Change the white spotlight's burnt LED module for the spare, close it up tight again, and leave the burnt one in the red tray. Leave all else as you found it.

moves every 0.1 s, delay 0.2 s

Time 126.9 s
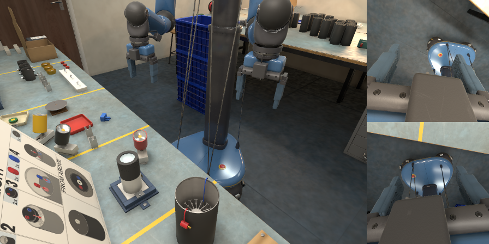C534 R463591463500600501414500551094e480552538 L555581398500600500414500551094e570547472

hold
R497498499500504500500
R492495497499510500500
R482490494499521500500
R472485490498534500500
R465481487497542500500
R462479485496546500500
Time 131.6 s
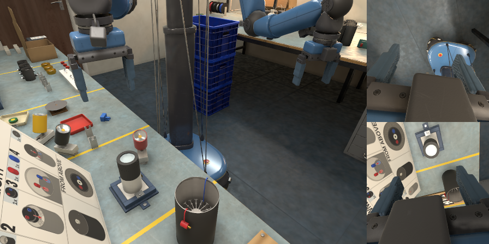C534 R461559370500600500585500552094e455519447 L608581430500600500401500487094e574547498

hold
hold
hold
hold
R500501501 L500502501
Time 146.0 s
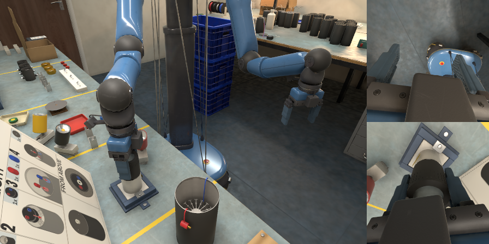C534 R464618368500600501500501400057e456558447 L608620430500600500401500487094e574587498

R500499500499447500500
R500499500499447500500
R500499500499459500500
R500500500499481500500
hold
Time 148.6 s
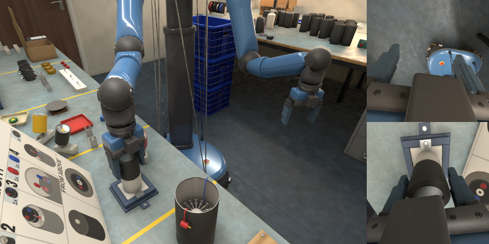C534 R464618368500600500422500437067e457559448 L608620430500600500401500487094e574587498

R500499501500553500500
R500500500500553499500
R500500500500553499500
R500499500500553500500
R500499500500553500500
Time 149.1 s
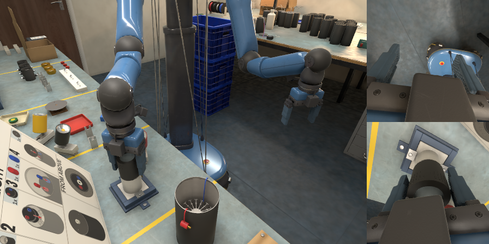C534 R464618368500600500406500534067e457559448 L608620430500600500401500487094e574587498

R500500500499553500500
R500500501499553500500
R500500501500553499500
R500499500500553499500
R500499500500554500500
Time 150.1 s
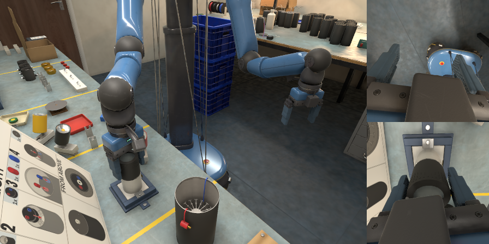C534 R464618368499600500573501568067e457559448 L608620430500600500401500487094e574587498

R500500500500501500500
R500499500500500500481
hold
hold
hold
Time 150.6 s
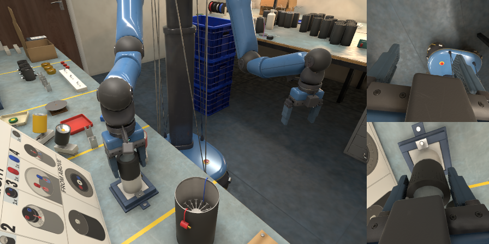C534 R464618368500600500584500554067e457559448 L608620430500600500401500487094e574587498

hold
hold
R500500500500496500500
R500500500500477500500
R500500500500457501500
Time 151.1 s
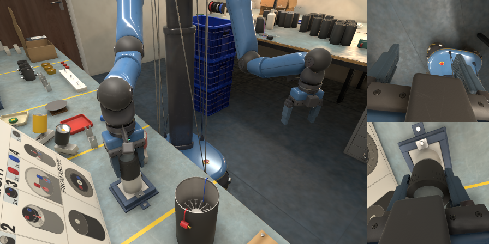C534 R464618368500600500583500556057e456559448 L608620430500600500401500487094e574587499

R500500500500448501500
R500499500500447501500
R499499500500447501500
R499499500500447501500
R499499500500447501500
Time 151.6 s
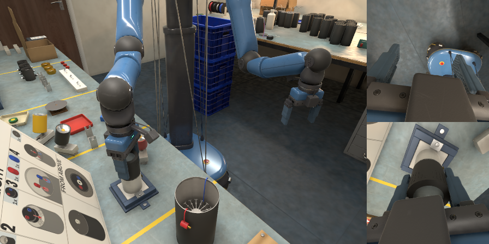C534 R464618368501600500504500600057e456559448 L608620430500600500401500487094e574587498

R500499500499447501500
R500499500499447501500
R500499500499446501500
R500499500499446501500
R500499499499447501500
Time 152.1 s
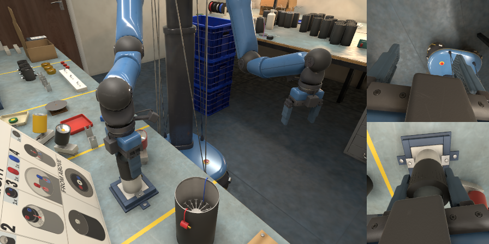C534 R464618368501600501423500564057e456559447 L608620430500600500401500487094e574587499

R500499499499447501500
R500499499499447501500
R500499499499447501500
R500498499499446501500
R500498499499446500500
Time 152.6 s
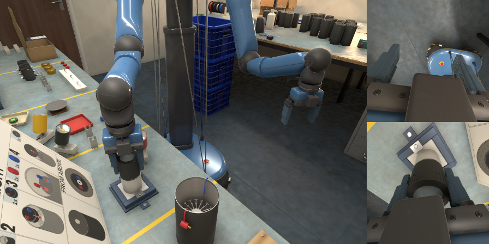C534 R464618368500600501406501467057e456558447 L607620430500600500401500487094e574587498

R500498499499447500500
R500498500499447500500
R500498500499447500500
R500498500499447500500
R500498500499447500500
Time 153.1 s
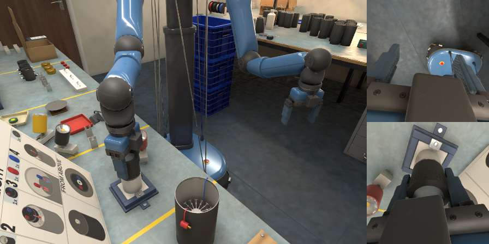C534 R464618368500600501480501402057e457558447 L608620430500600500401500487094e574587499

R500498500499447500500
R500498500499446500500
R500498500499446500500
R500498500499451500500
R500498500499470500500
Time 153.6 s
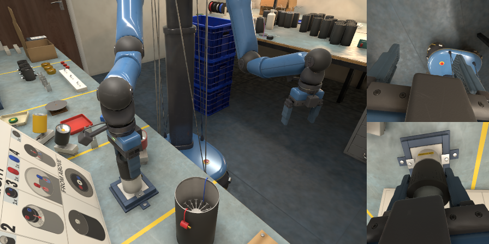C534 R464617368500600500574501432057e457558447 L608620430500600500401500487094e574587498

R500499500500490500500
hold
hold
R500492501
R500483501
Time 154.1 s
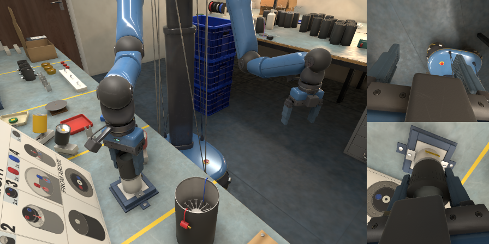C534 R464617368500600500593500464057e457559448 L608620430500600500401500487094e574587499

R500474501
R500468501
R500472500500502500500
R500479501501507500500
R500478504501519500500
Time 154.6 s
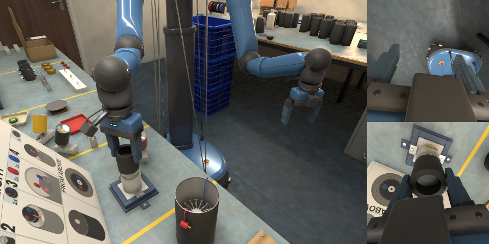C534 R464605368500600499593500463058e457558447 L608620430500600500401500487094e574587498

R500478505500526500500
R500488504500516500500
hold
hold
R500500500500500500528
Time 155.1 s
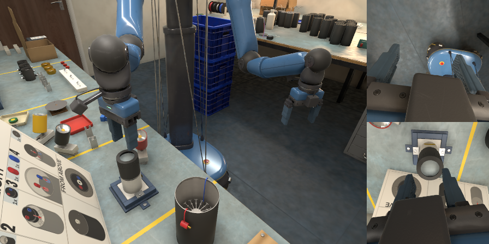C534 R464596370500600500579500438048e457557447 L608620430500600500401500487094e574587498

hold
hold
hold
hold
hold
R500500500500502500500
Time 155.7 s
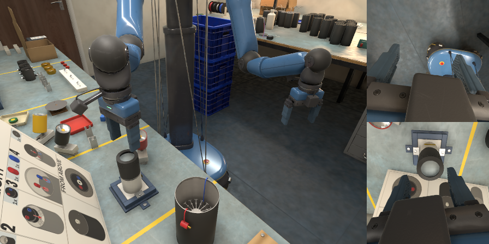C534 R464596370500600500579500438072e457557447 L608620430500600500401500487094e574587498

R500502499500510500500
R500505499500520499500
R500509498500534499500
R500513497500545500500
R500514497500549500500
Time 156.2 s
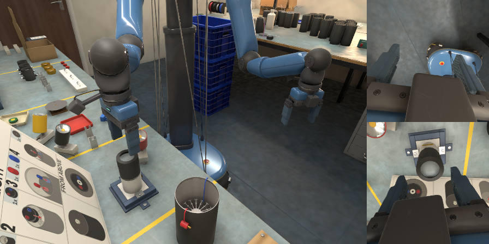C534 R464598369500600500563500422076e457557447 L608620430500600500401500487094e574587498

R500514498499546500500
R500512499499534500500
R500512500500519500500
R500521500500508500500
R500529500
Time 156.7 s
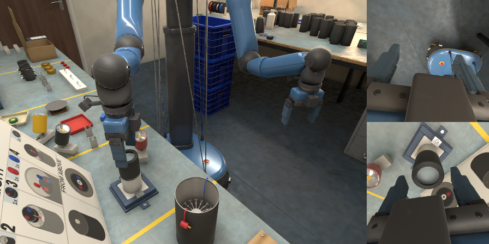C534 R464605368500600500490500400076e457558447 L608620430500600500401500487094e574587498

R500526500
R500517500
R500508500
hold
hold
